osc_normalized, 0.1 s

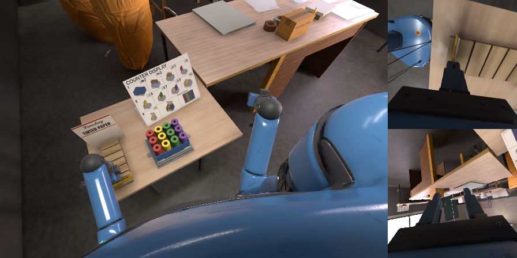R 475 -458 1190, 68 -42 -60, 52 85 0, 47. L 403 254 952, 0 0 -100, 99 16 0, 2. Base. Camera 94 -23 1755, 48 -17 -86, -34 -94 0

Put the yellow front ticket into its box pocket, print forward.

[0.000, 0.000, 0.000, 0.000, 0.000, 0.000, 0.01, 0.002, -0.027, 0.107, 0.000, 0.000, 0.000, 1.00, 0.000, 0.000, 0.000]
